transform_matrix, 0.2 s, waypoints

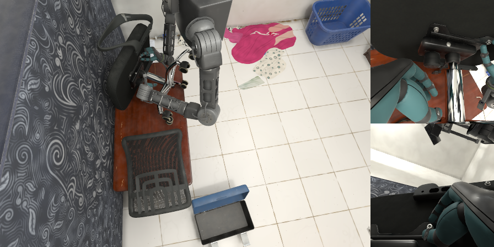R 296 -115 683, 97 11 20, -19 -9 98, 7, tips 17 31 124, 16 63 125, 7 43 70, -10 41 64. L 287 94 666, -69 -38 -62, -73 42 55, 22, tips 15 -29 124, 21 -66 126, 4 -66 125, -12 -66 122. Base. Camera 322 795 1839, -12 -32 -94, -95 32 1
right matrix: -0.131 -0.190 0.973 0.296 0.989 -0.094 0.114 -0.115 0.070 0.977 0.200 0.683; gripper: 0.007; thumb: 0.017 0.031 0.124; index: 0.016 0.063 0.125; middle: 0.007 0.043 0.070; ring: -0.010 0.041 0.064
left matrix: -0.053 -0.726 -0.686 0.287 -0.826 0.418 -0.378 0.094 0.561 0.547 -0.622 0.666; gripper: 0.022; thumb: 0.015 -0.029 0.124; index: 0.021 -0.066 0.126; middle: 0.004 -0.066 0.125; ring: -0.012 -0.066 0.122
base: 0.000 0.000 0.000

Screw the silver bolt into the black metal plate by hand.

right matrix: -0.125 -0.190 0.974 0.298 0.990 -0.094 0.108 -0.117 0.071 0.977 0.200 0.684; gripper: 0.013; thumb: 0.015 0.027 0.125; index: 0.014 0.067 0.126; middle: 0.007 0.042 0.072; ring: -0.010 0.040 0.066
left matrix: -0.054 -0.726 -0.686 0.288 -0.826 0.418 -0.378 0.093 0.561 0.546 -0.622 0.667; thumb: 0.015 -0.028 0.124; middle: 0.004 -0.066 0.124
